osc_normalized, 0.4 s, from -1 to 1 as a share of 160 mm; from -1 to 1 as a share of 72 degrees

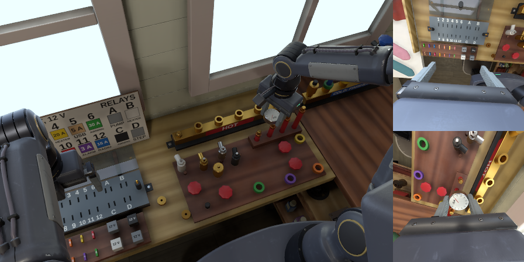R 447 -200 131, -1 0 -100, 92 40 0, 44. L 338 350 277, 0 0 -100, 0 -100 0, 110. Base. Camera 38 193 884, 49 -19 -85, -35 -94 1

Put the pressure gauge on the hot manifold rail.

[0.412, -0.385, -0.002, -0.002, 0.000, -0.086, 0.40, -0.002, 0.000, 0.001, 0.000, 0.000, 0.000, -1.00, 0.000, 0.000, 0.000]
